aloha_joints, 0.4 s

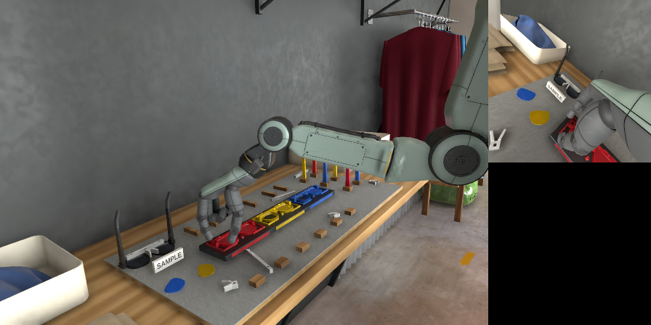R joints -47 7 97 4 -65 8, 431 430 70, -9 11 -99, 75 66 0, 20, tips 19 29 149, 20 84 150, 8 52 90, -13 48 80. Torso joints 758. Base. Camera -265 715 436, 86 -44 -26, -47 -88 -5
[-0.814, 0.116, 1.685, 0.061, -1.139, 0.140, 0.18, 0.019, 0.029, 0.149, 0.020, 0.084, 0.150, 0.008, 0.052, 0.090, -0.013, 0.048, 0.080, 0.758, 0.000, 0.000, 0.000]

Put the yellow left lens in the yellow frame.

[-1.028, 0.155, 1.621, -0.334, -1.199, 0.783, 0.18, 0.019, 0.029, 0.149, 0.020, 0.084, 0.150, 0.008, 0.052, 0.090, -0.013, 0.048, 0.080, 0.758, 0.000, 0.000, 0.000]
